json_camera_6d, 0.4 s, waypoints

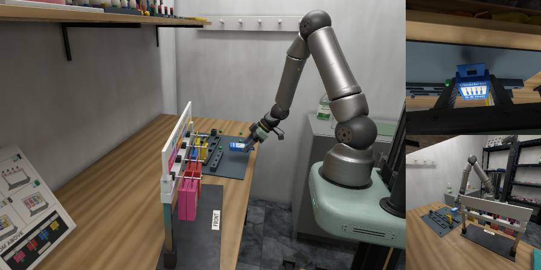R 191 53 1209, -63 69 35, -5 40 -91, 51. Base. Camera 573, 1 -92 -38
{"arm": {"position": [0.191, 0.053, 1.209], "rotation": [0.773, 0.596, 0.218, -0.055, 0.405, -0.913], "gripper": 0.051}, "base": [0.000, 0.000, 0.000]}

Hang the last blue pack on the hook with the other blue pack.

{"arm": {"position": [0.152, 0.067, 1.121], "rotation": [0.689, 0.465, 0.556, 0.355, 0.453, -0.818], "gripper": 0.047}, "base": [0.000, 0.000, 0.000]}
